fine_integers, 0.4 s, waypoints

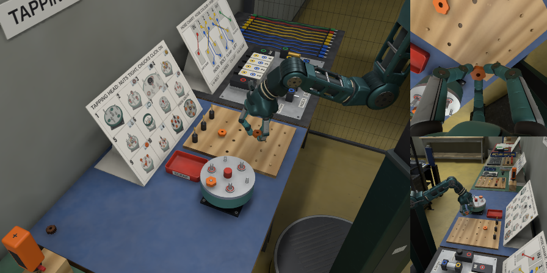R 196 352 98, 0 0 -100, -56 -83 0, 24, tips 0 -21 152, 17 10 152, -17 10 152. Base. Camera -535 771 846, 70 -23 -68, -32 -95 -1
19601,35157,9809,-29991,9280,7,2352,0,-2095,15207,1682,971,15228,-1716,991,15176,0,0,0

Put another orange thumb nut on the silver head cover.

11797,40352,13328,-30745,6483,88,856,0,-837,14638,90,-24,14332,-281,99,14388,-2,0,4
